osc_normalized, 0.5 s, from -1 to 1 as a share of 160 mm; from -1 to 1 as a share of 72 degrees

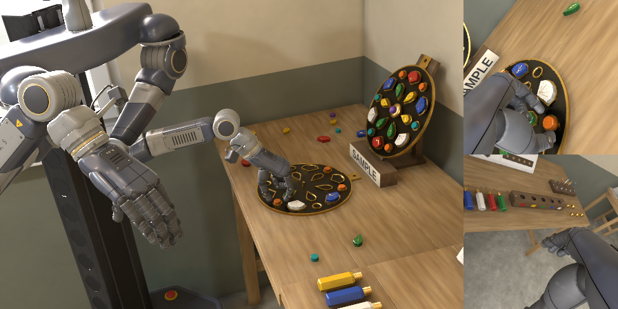R 478 -350 314, 0 0 -100, 100 0 0, 96, tips 15 -12 123, 21 106 124, 4 106 125, -13 107 122, -28 104 102. L 414 171 26, 0 0 -100, -93 -36 0, 16, tips 15 -26 125, 15 -70 125, 7 -44 72, -10 -41 63, -22 -40 56. Base. Camera 969 -790 752, -51 72 -47, 84 52 -12

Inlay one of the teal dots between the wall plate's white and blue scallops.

[0.000, 0.000, 0.000, 0.000, 0.000, 0.000, -1.00, 0.000, 0.000, 0.000, 0.000, 0.000, 0.000, 0.000, 0.000, 0.000, 0.000, 0.000, 0.000, 0.000, 0.000, 0.000, 0.300, -0.277, 0.173, 0.001, 0.001, -0.054, 0.66, 0.001, 0.008, 0.000, 0.007, 0.002, 0.001, 0.000, -0.001, 0.001, 0.000, 0.014, 0.008, 0.007, 0.009, 0.011, 0.000, 0.000, 0.000]
